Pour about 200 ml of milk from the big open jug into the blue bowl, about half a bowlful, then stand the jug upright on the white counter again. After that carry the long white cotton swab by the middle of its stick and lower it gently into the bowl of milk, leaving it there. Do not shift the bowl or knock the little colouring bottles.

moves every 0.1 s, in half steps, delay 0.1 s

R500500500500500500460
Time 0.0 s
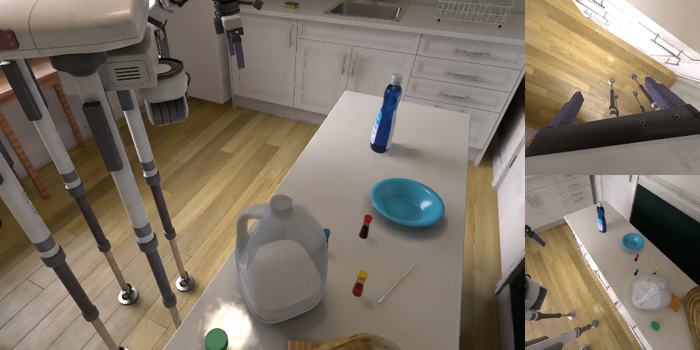C539 R478590495512599501527498404110e403571538

R500500494500502500460
R502502486499506497460
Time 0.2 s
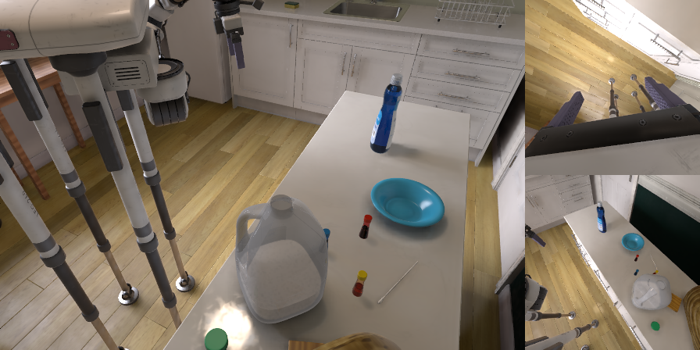C539 R478590495512599501527498404110e403571538

R503504471495512496500
R506506453492520493500
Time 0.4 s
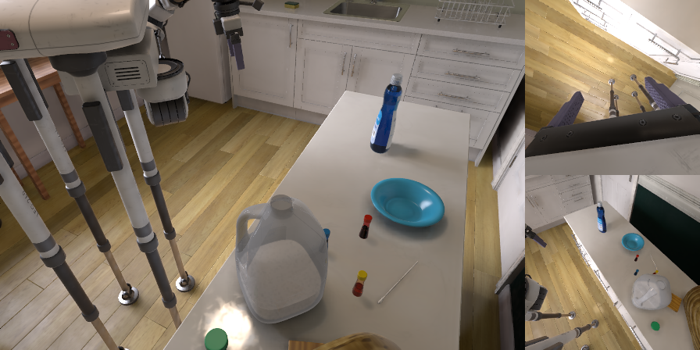C539 R479591493513599500524497403103e403571538

R509508435489526491460
R510510422487530488460
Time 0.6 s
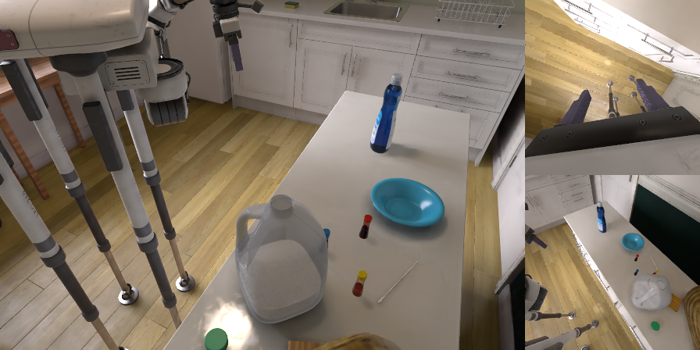C539 R479591487516599496515493401074e405572539

R511510414487532488467
R510510411487532488500
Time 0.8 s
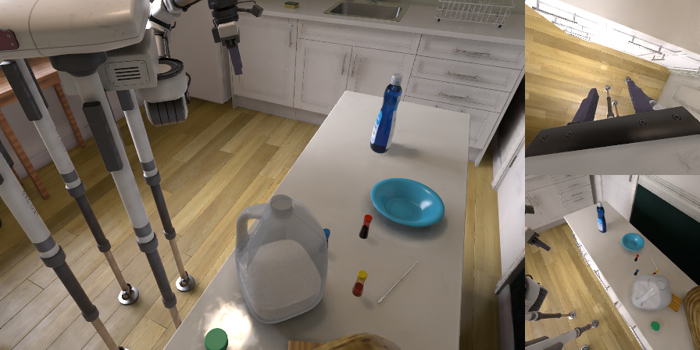C539 R481593478519598489503488401045e410573541

R511510409486532488500
R511510409486534488500
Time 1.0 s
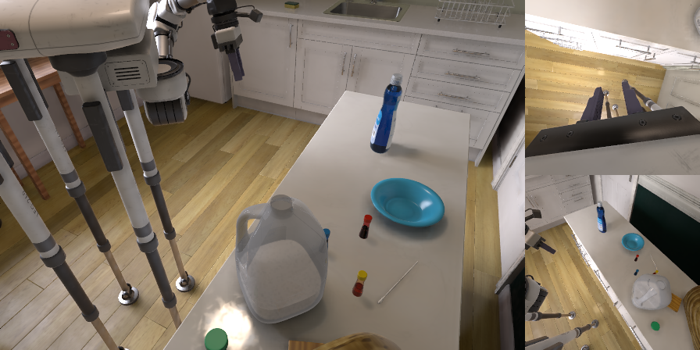C539 R482594469522596482491484402034e415574542

R511510409487534488500
R511508409487532488500
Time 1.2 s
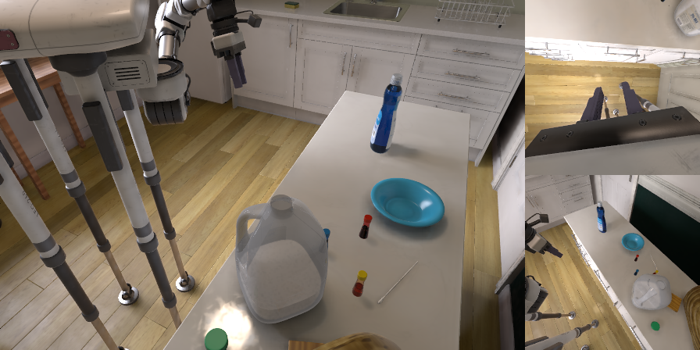C539 R483595459523594475477480405034e422574543

R511508409486532488500
R511508409486534488500
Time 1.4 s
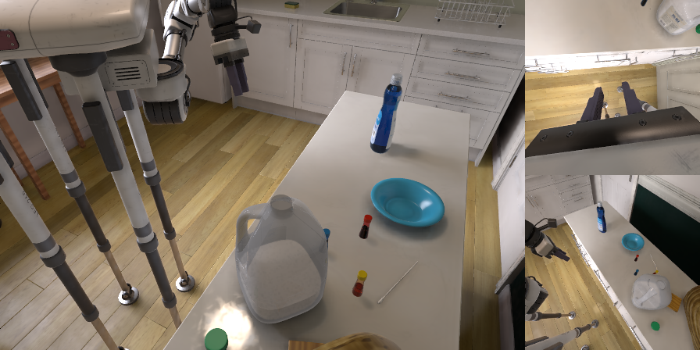C539 R485596447524591466462477410034e434572543

R509510409486534488500
R511510409486532488500
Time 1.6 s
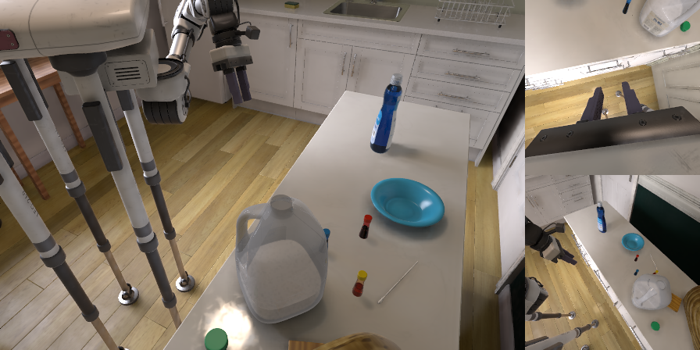C539 R486597439523589461453475416034e438572543

R509508409487532488500
R509508409487532488500
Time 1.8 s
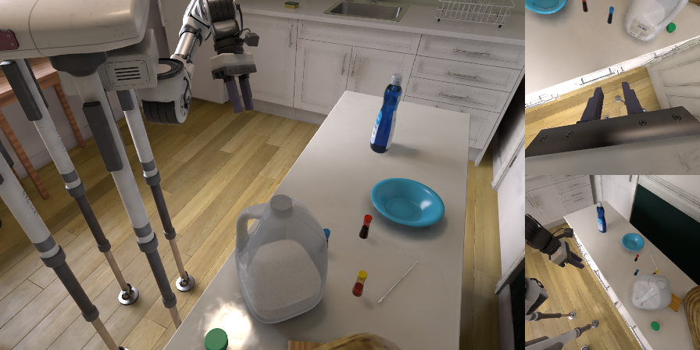C539 R487598429522586454442473423034e447571541

R510508411486532488500
R509510413486534486500e585502465
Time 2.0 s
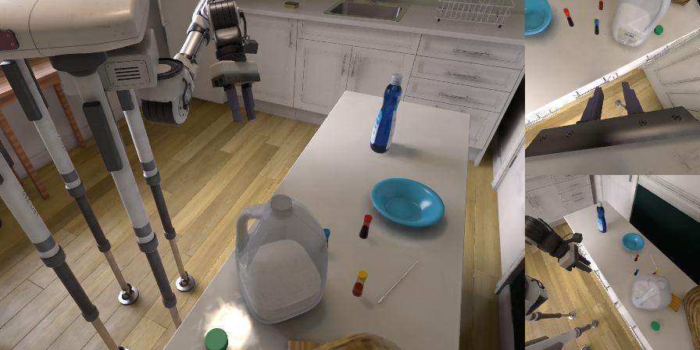C539 R488599417518582446429472435034e460568536

R508508415486534486500e601520459
R508508415486532488500e598522455
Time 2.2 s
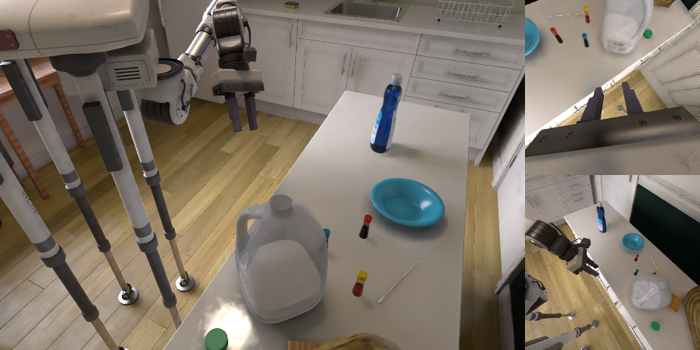C539 R488600410516579441422473443034e464568534

R508510417486532488500e584516452
R506510421487532488500
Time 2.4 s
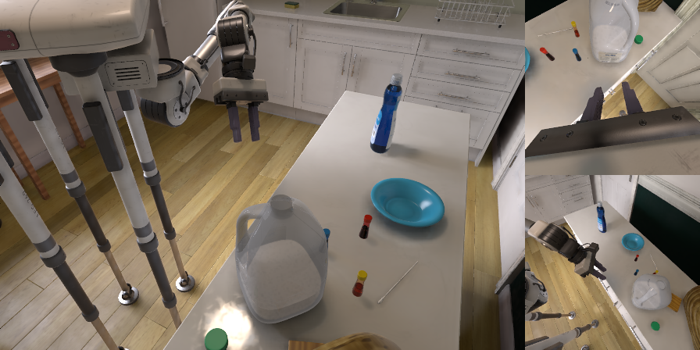C539 R489601401511576436415474454034e476570529

R505510424487532488500
R506510427486532488500
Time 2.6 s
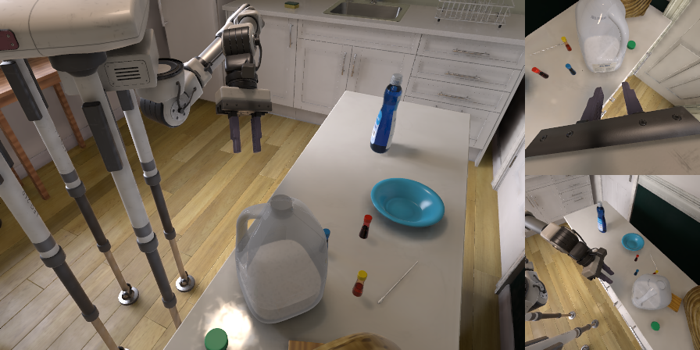C539 R490602392506572431409476467034e484572524

R507510429486532486500
R504512432486532486500
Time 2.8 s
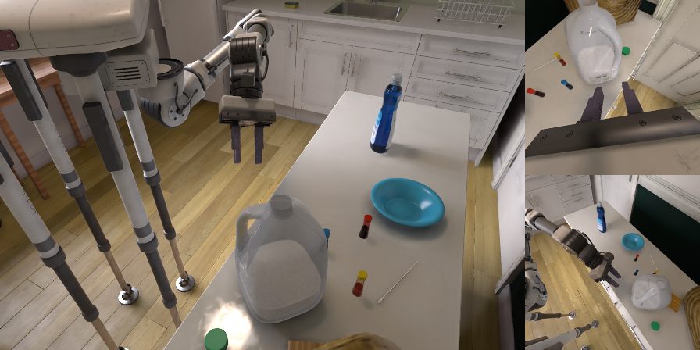C539 R490603385501568427404479479034e491574518

R503512439487532488500
R503512445487532488500
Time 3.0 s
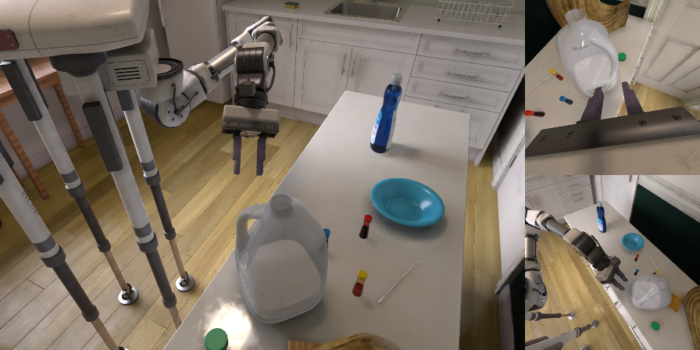C539 R490604377495565424402483492034e498577512

R499512454487530488500
R497512464489526489500
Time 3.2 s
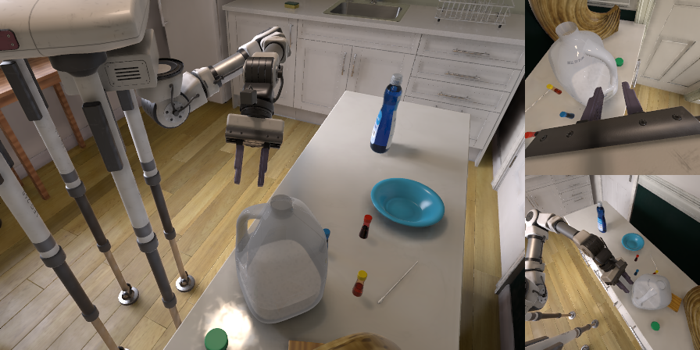C539 R491605372488562422401487505034e504583507

R499510476492520493500
R499506487495514496500
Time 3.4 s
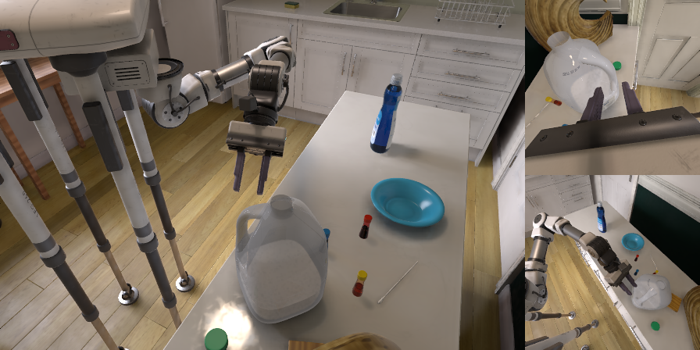C539 R490607368483560422401491515034e508588503

R500502494497506497500
R499500497498502499500
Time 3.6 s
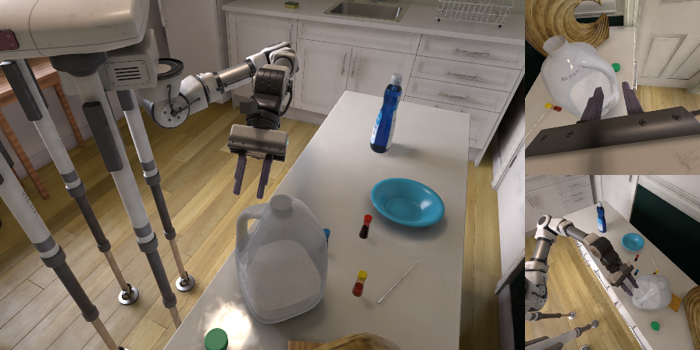C539 R490607367480559421402493519034e509591501

hold
hold
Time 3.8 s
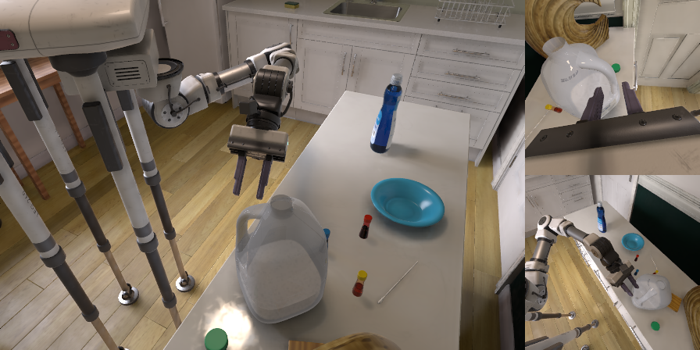C539 R490607367480558421402493520034e510592501

R500502500
R500504496
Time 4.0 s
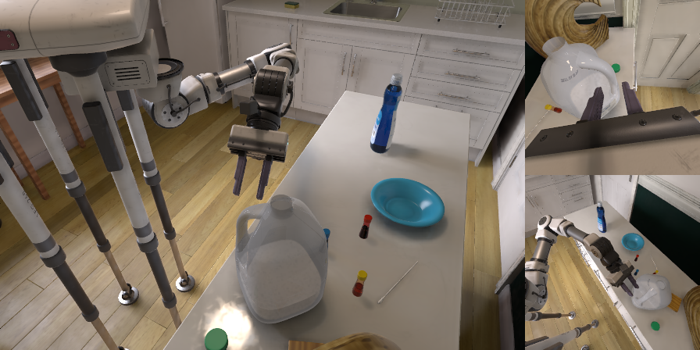C539 R490607367480558421402493520034e510592501

R498508488
R496518479
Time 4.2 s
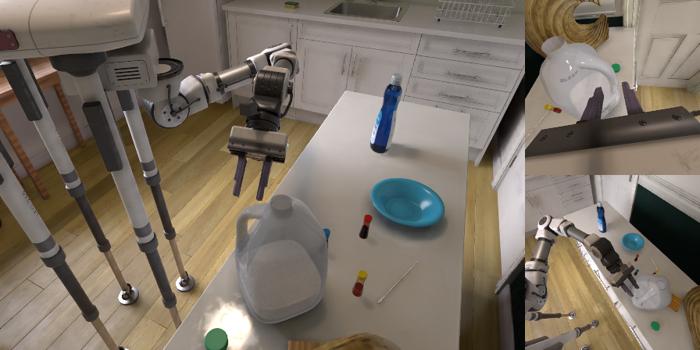C539 R490608366480558421402493520034e510592500

R493526469
R490532459
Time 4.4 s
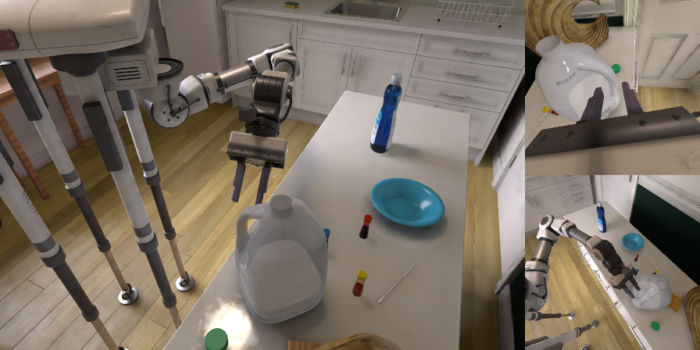C539 R489610363480558421402493520034e511592499

R488532454
R490528461
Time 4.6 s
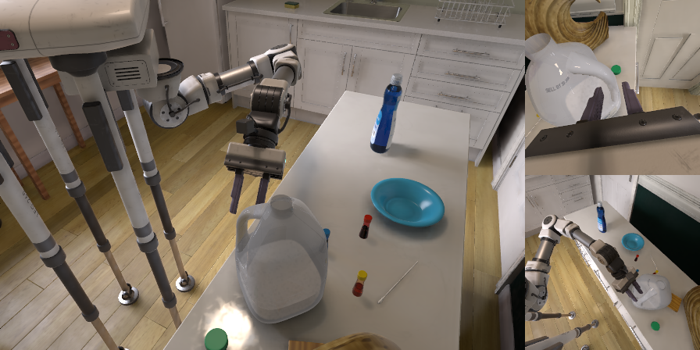C539 R488614359480558421402493520034e512591495

R494520472
R495514481
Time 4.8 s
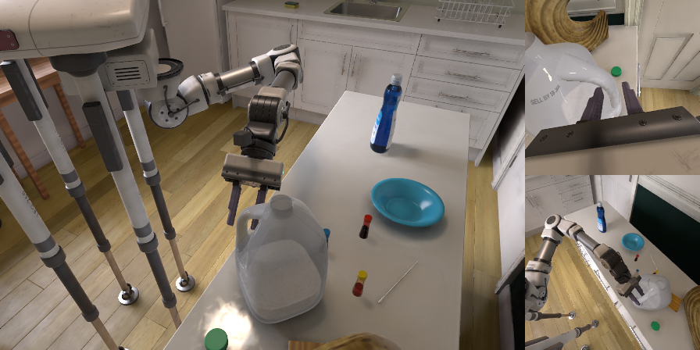C539 R487616355480558421402493520034e514590490

R495512485501500498500
R497508490
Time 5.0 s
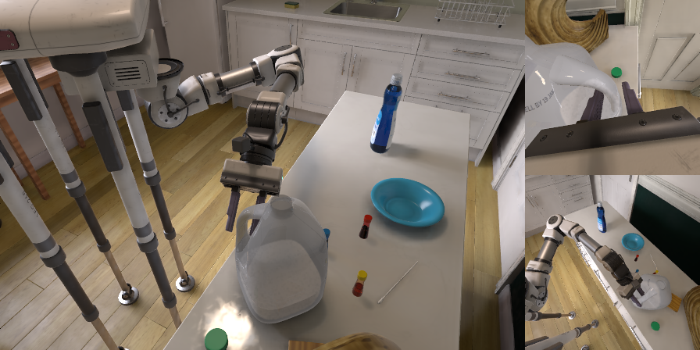C539 R487618353480558421402493520034e515590488

R499504493
R499502497
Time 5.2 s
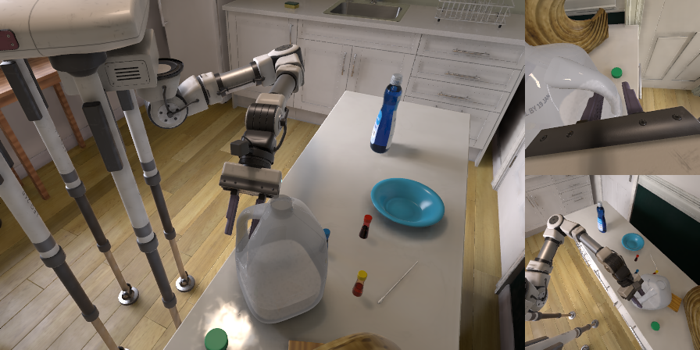C539 R487619352480559421402493520034e515589487

hold
hold
R500500500500500500466
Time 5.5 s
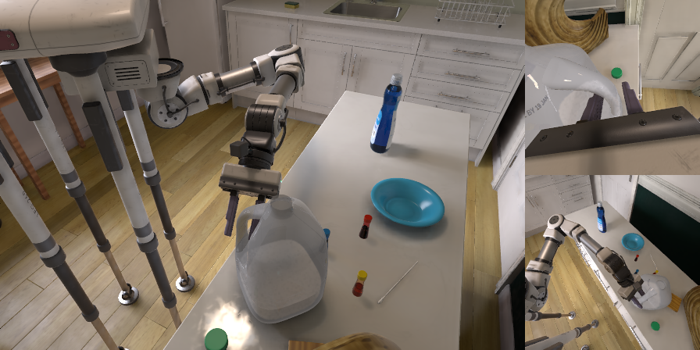C539 R487619351480559421402493520034e515589486

hold
hold
hold
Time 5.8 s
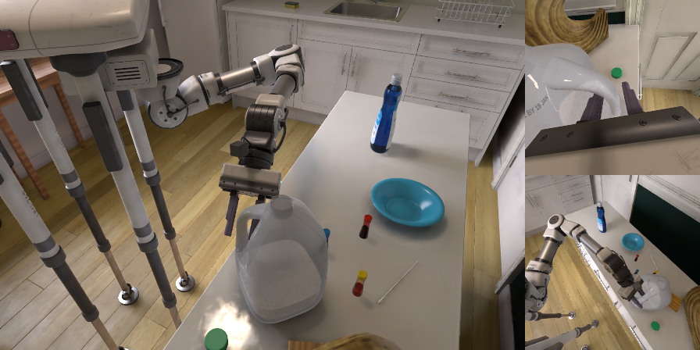C539 R487619351480559421402493520027e515589486

hold
hold
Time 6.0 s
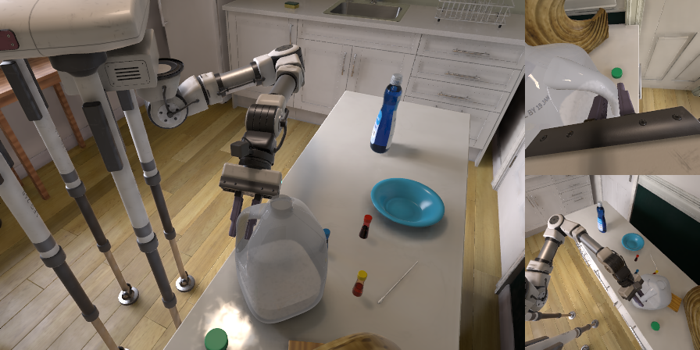C539 R487619351480558421402493520018e515589486

hold
hold
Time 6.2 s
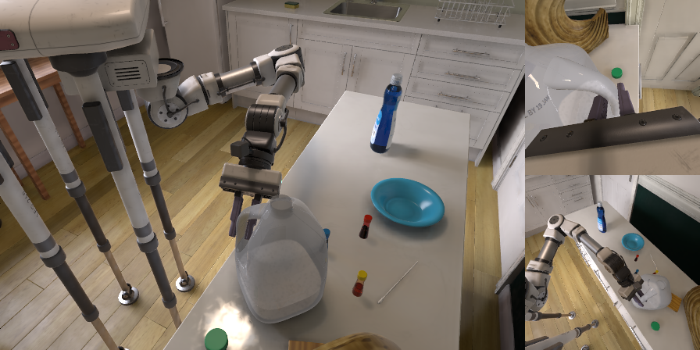C539 R487619351480559421402493520018e515589486

R500496500
R500492500
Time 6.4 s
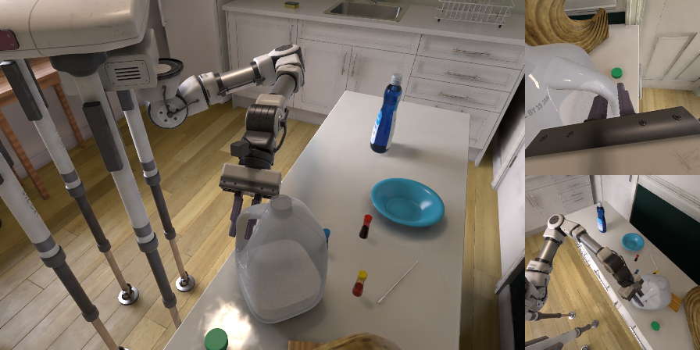C539 R487619351480558421402493520018e515589486

R499478502
R501460503
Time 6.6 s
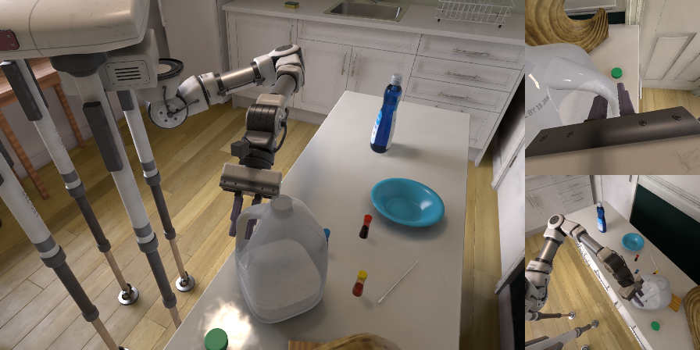C539 R487618351480559422402492520018e515589486

R506434507496500499500
R514412514496498499500
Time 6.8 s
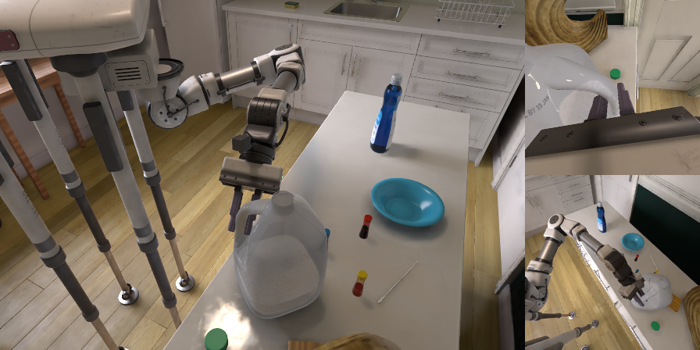C539 R487614352478560423402490519018e515588486

R523404524500496504500
R531404530502492512500
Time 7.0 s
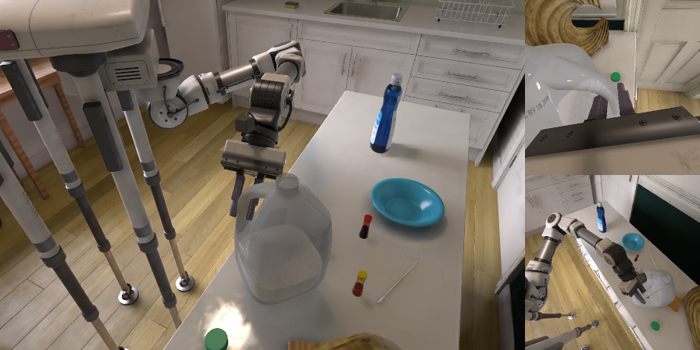C539 R488605354477560424403487518018e514586486

R540416535503490519500
R545432538506488524500
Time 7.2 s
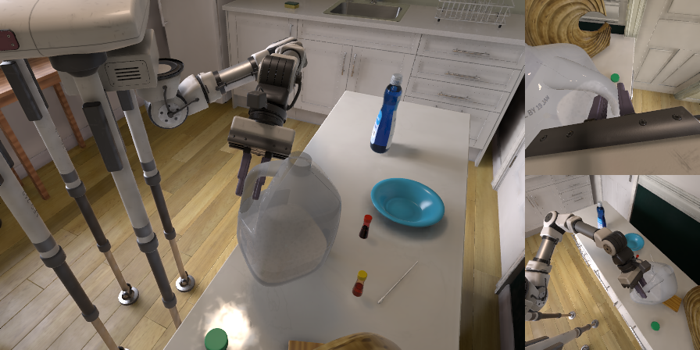C539 R492596357475561425403479514018e513584488

R548448537507488526500
R547458534507488526500
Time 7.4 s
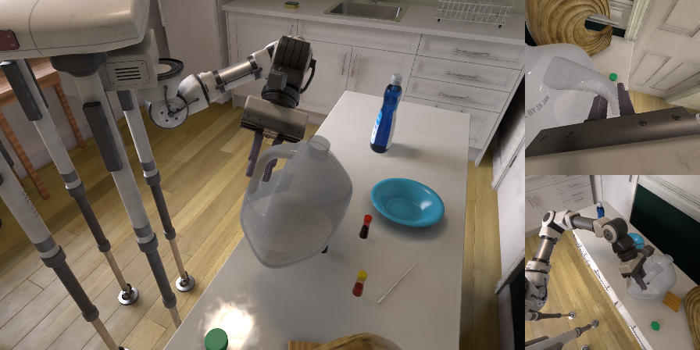C539 R497590362472561426406467509018e513584490

R547468534507486526500
R549476535507486526500
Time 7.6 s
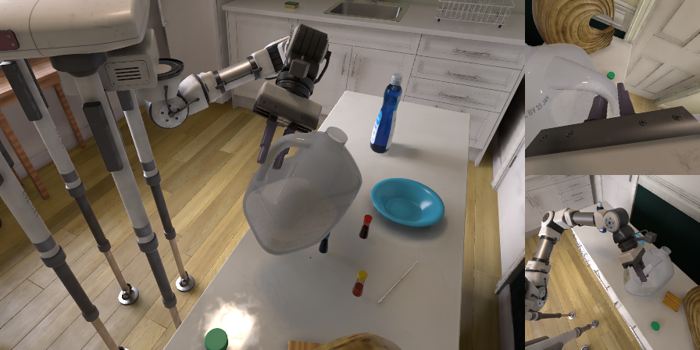C539 R501586365468561427410457504018e512585491

R549482535507488526500
R549488533508488527500
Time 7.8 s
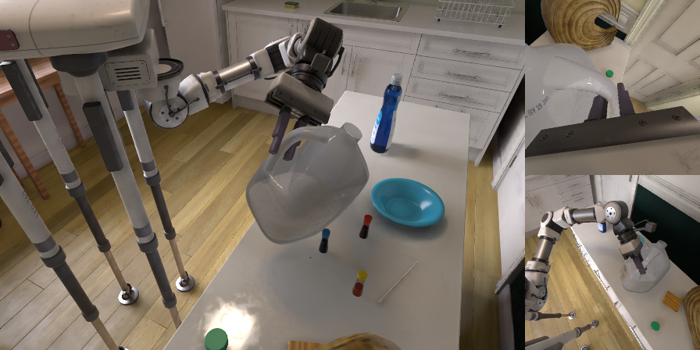C539 R507585369465560428415447497018e512585493

R549492533508488529500
R551496534508488529500
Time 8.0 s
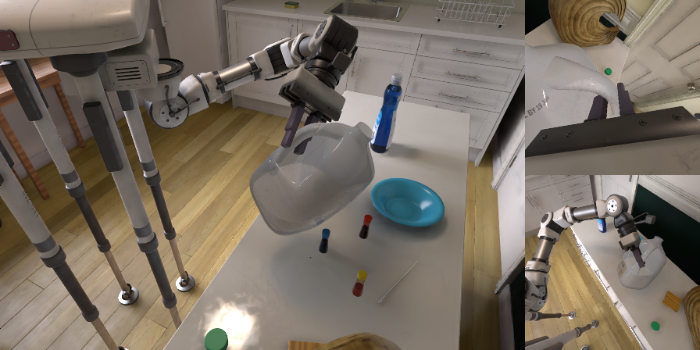C539 R512584373461558428422438491018e512586494

R551500534508488529500
R549504533507488531500
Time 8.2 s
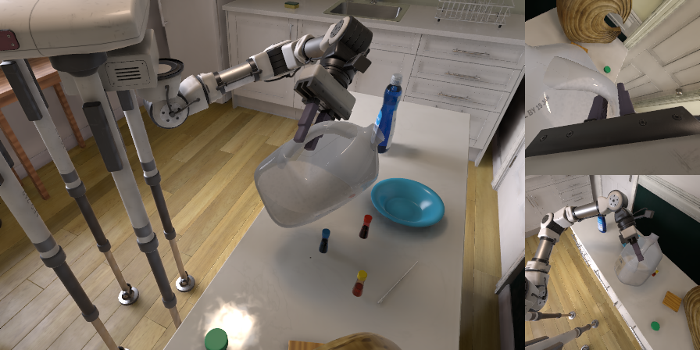C539 R517584376458556429430430486018e512588495

R549508533507488531500
R551514534507488531500
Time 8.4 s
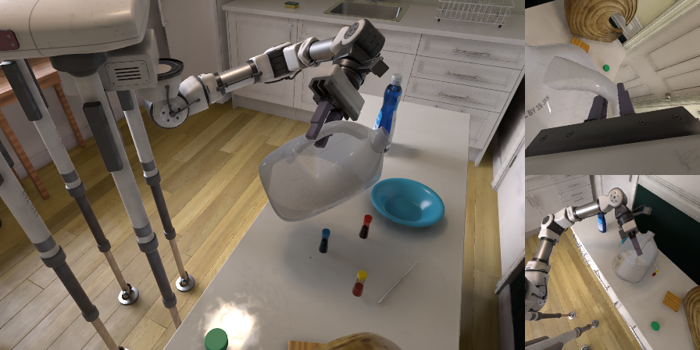C539 R523586380454553428440422481018e512590495

R551516534507488531500
R549520533506488533500
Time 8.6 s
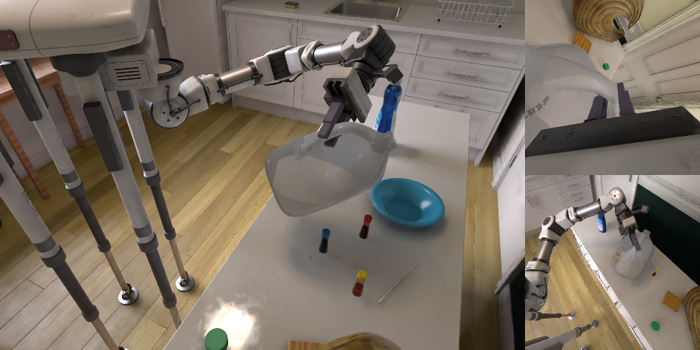C539 R529588383452549428450417476018e512592496

R551524534505490535500
R550528535505490535500
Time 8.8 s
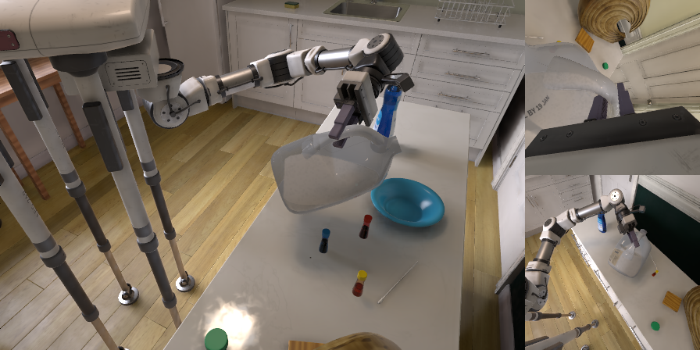C539 R534591387449545426462412473018e512595497

R549532535505490535500
R547534532505490535500
